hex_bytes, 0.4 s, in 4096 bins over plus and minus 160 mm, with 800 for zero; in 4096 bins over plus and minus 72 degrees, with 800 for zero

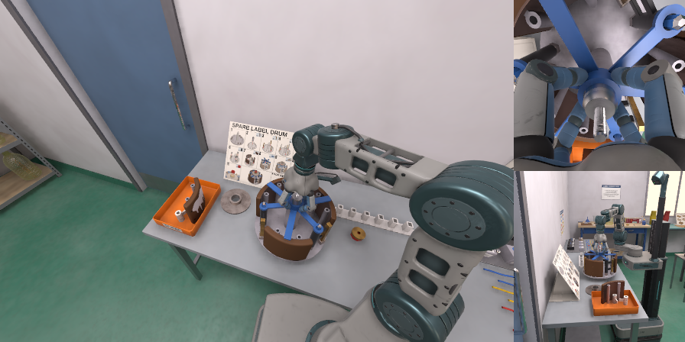R 137 540 387, 1 100 0, -86 1 -52, 48, tips 0 -33 156, 34 0 157, 0 34 157, -33 0 156. Base. Camera 740, 0 71 70, 100 0 0

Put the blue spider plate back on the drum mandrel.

8008008098008008009608006A484E9CE8008918009CA886638800881800800800
